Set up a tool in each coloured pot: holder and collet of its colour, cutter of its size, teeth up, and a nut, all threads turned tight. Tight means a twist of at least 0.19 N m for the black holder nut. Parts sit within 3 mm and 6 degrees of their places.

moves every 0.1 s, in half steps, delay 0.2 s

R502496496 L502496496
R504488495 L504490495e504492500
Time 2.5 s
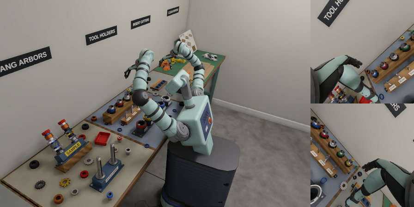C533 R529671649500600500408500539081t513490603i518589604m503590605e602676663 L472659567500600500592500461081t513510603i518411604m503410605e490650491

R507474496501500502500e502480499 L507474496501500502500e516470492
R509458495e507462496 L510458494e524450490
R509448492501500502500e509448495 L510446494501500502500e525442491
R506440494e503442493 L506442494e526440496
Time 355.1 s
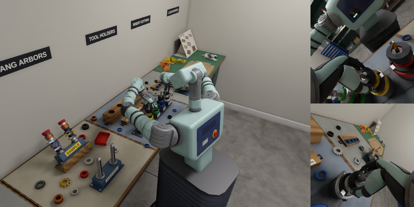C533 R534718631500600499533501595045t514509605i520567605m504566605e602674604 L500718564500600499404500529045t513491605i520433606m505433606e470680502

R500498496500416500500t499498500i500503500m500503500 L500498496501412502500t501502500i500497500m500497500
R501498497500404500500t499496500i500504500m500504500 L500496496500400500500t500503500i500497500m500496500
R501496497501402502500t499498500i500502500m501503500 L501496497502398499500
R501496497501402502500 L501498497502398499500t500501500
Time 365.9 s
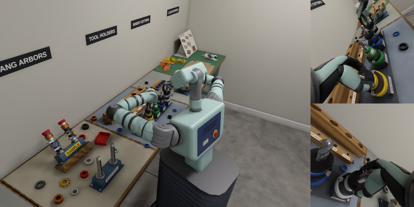C533 R535718631500600500429500570041t509512604i521566605m505565605e624675599 L501718564500600501517501402039t519486604i521436605m505433605e454672485

R499498494500568500500
R499498494501582502500
R497498495501578502500t512521496
R493496493501550502500t514521496m500494498
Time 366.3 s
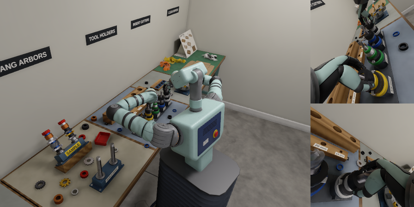C533 R535718631501600500463501593039t507513604i520566605m505563605e618676601 L501718564500600501517501402039t518486604i521437605m505433605e454672485

Rt517520496
hold
R491498494
R491496494t513515498i499491499m499497499 Lt494487497i500503499m501509498
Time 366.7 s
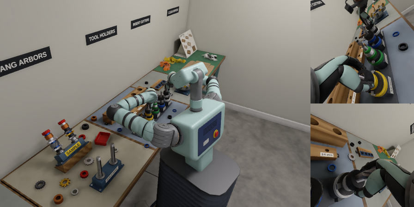C533 R536718631500600500483500599037t505514604i520565605m505562604e614676602 L501718564500600501517501402038t517486604i521437605m505433605e454672484

R491494494t505505500i500497500m500499500 L491494496t496495500i500501500m500503500
R491490494t500499500i500501500m500501500 L491490496t500501500i500499500m500499500
R491484494500498500500t501499500i500501500 L492484495500494500500t499501500i500499500
R494478494500492500500t502499500i500502500m500502500 L494480494500488500500t499501500i500499500m500498500
R499468494500484500500t502499500i500502500m500501500 L500474496500478500500t499501500i499499500m500498500
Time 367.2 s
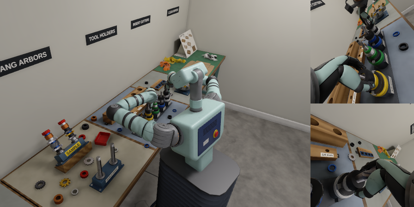C533 R535718631500600500483500599039t503513603i520566606m505563605e614676602 L501718564500600500517500402041t519488605i521436605m506432606e454672484

R502458496500476500500t502494500i500506500m500506500 L503470498498468501500t499505500i499494500m500494500
R504450500501470502500t504492501i500508500m500509501 L503464498498464501500t497510500i499489500m500491500
R503450498501468502500t506493501i500505500 L503462498500464500500t496508500m500493500
R501448497500468500500m500505500 L501464497500466500500m500497500
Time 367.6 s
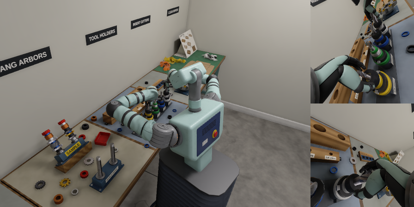C533 R534712631501600500471500596045t505510603i520569605m505566605e616673602 L500713564500600500533500406046t518490605i521433605m506429606e456666487

R498448497500470500500t504499500 L497466495500468500500t497502500
R498446497500488500500 L490462492500474500500
R501446497500506500500t502500500 L479460489500482500500
R500456496500514500500 L451468478500482500500
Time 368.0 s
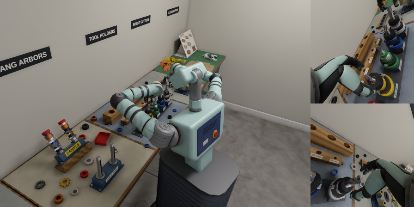C533 R534701631500600500449500586058t511504604i520574606m505574605e620669601 L500705564500600500556500417062t514498605i520423605m506423606e460656490

R500468496500514500500 L422480466500480500500
R498480497 L409492460500478500500e461504444
L404502458500478500500e465512447
R501496497502502499500 L404506458498478501500e465516444
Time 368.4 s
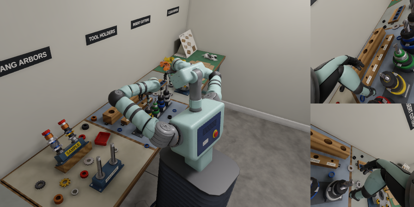C533 R534692631500600500456500590058t513504604i520574606m505574605e617665601 L487699559500600501570500428062t513498605i520423605m506423606e455650481

R503498498 L407504459498478501500e471512445
R502498496500500500500 L404504458501476502500
R501496497 L404504458501476502500
L404504458500476500500
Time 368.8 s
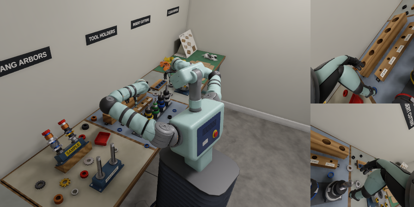C533 R534692631500600500457500590058t513504604i520574606m505574605e617665601 L465701550501600500581500441062t513498605i520423605m506423606e448652468

L404504458498476501500
L404504458498478501500
L404504458500478500500
L404504458501476502500
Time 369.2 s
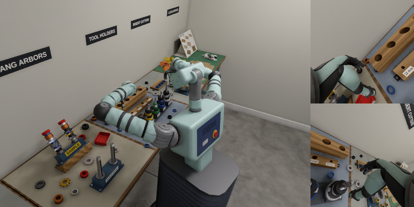C533 R534692631500600500456500590058t513504604i520574606m505574605e617665601 L444702541500600500590500457062t513498605i520423605m506423606e445655457

L404504458501476502500
L405504460501478502500
L405504460499478503500
L405504460498476501500
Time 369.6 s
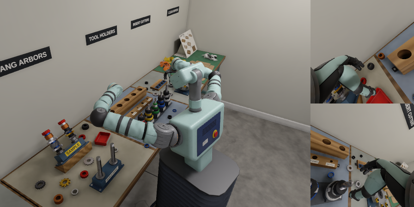C533 R534692631500600500456500590058t513504604i520574606m505574605e617665601 L425704533501600500596500472062t513498605i520423605m506423606e444656451

L407504459500476500500
L408504461501478502500
L413504462501478502500
L430502470501482502500
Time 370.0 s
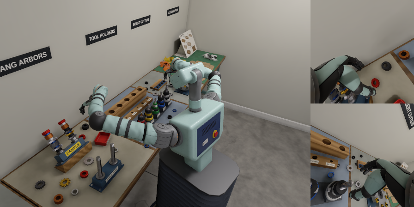C533 R534692631500600500456500590058t513504604i520574606m505574605e617665601 L400705524501600500600499491062t513498605i520423605m506423606e443660448

L452500480499488503500
L477498489
hold
hold
